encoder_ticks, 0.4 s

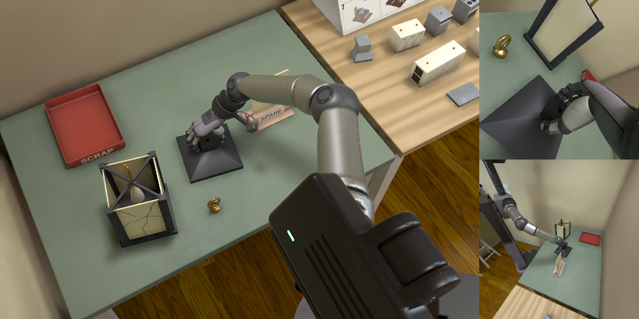R joints 88 88 55 66 -27 -45 -87, 385 -519 860, -1 0 -100, 87 49 -1, 51, tips 13 7 105, 17 71 106, 4 71 106, -11 71 102. Torso joints 837. Base. Camera 159 179 2002, 10 -50 -86, -98 -19 -1
3044,3053,2678,2799,1736,1539,1061,51,13,7,105,17,71,106,4,71,106,-11,71,102,837,0,0,2048

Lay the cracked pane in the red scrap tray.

3096,3103,2723,2844,1610,1499,1156,50,13,7,105,17,72,105,4,71,105,-11,72,102,837,0,0,2048
